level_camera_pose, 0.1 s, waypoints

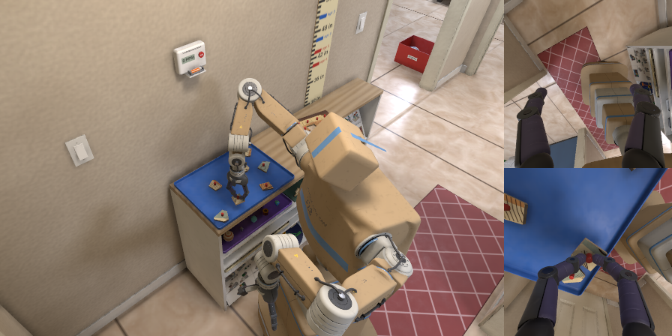R -46 1209 1049, 0 100 0, 92 0 -40, 7, tips 0 -11 146, 0 13 147. L 57 1105 514, -1 100 0, -32 0 95, 126, tips 0 75 146, 0 -74 147. Base. Camera 1286, 1 70 71, 100 -1 0
R488802512500600500592500460007t500500500i500500500 L514776379499600500468500595126t500500500i500500500 B500500500

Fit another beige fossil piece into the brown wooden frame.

R488802512500600500592500460000t500506498i500491497 L514776378499600500468500595126 B480492500
